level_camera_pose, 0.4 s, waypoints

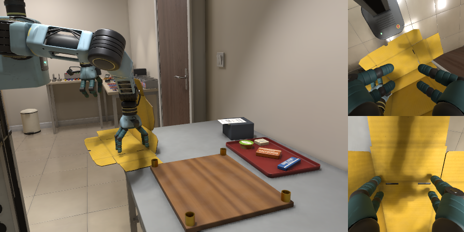R -186 369 1021, 0 100 -1, -90 -1 -45, 99, tips 19 -58 131, 19 58 131, -19 57 131, -19 -58 131. L -353 175 1126, 4 99 15, 3 -15 99, 40, tips 19 28 112, 19 -29 113, -19 -28 113, -19 28 113. Base. Camera 401, -1 24 97, 100 4 0
R454592505500600499410499455099t500500500i500500500m500500500r500500500 L412544531504599515503485599040t500500500i500500500m500500500r500500500 B500500500

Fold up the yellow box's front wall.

R449594515500600500411499455099 L408554529516598509583482553040m500500501
